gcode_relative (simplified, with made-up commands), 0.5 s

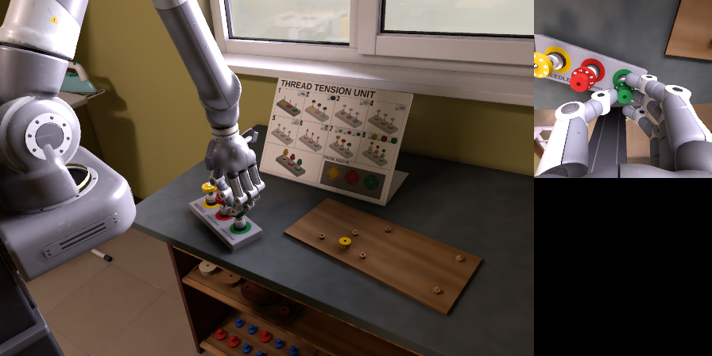R 419 2 863, 0 0 -100, 14 -99 0, 21, tips 0 -20 175, 30 12 175, 0 24 178, -30 11 175. Camera -31 -678 1406, 54 66 -51, 74 -67 -9

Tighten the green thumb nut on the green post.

G91 G1 X0.4 Y-0.8 Z0.0 A-0.1 B0.1 C-62.4 S5.7
M100 (middle) 0.0 -1.0 0.0
